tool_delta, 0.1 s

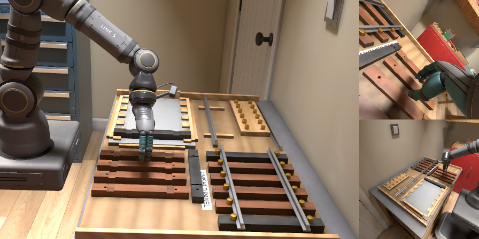R -51 494 883, 0 100 1, 6 1 -100, 32, tips 13 17 105, 18 61 105, 3 62 106. Base. Camera 578, 2 41 91, 100 -6 0

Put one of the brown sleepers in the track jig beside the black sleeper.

R494558515499500500501t500500500i500500500m501500500 B500500500
